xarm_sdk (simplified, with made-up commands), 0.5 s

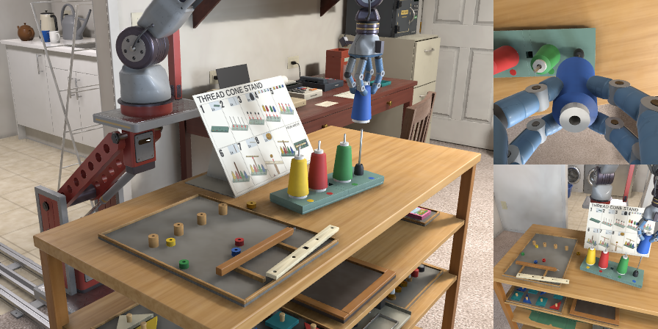R 812 263 278, 0 -1 -100, 17 99 -1, 20, tips 18 -18 145, 18 18 145, -18 16 145, -18 -18 145. Base. Camera 1521 -1093 564, -61 73 -32, 77 64 0
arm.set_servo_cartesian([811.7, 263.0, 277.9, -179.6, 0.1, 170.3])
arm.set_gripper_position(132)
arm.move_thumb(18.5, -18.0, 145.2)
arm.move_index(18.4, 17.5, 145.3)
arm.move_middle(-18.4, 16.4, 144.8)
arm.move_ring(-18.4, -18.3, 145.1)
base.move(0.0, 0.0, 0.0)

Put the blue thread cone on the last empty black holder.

arm.set_servo_cartesian([813.4, 267.8, 267.4, -179.9, 0.3, 170.2])
arm.set_gripper_position(31)
arm.move_thumb(18.7, -4.6, 139.5)
arm.move_index(18.4, -4.2, 135.6)
arm.move_middle(-18.4, -2.1, 137.1)
arm.move_ring(-18.4, 1.3, 136.4)
base.move(-0.2, 0.0, 0.0)
